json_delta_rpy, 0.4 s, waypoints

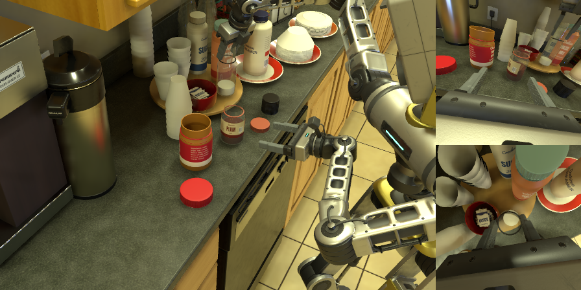R 345 -558 190, 15 -31 -94, -90 -43 0, 49. L 310 -248 97, 70 -70 -17, -71 -71 0, 87. Camera 772 701 934, -24 -73 -64, -96 28 3

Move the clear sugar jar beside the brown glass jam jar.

{"right": {"position": {"x": -38.5, "y": 145.0, "z": 3.1}, "grip": 0.35}, "left": {"position": {"x": -0.2, "y": 0.3, "z": 0.2}}}
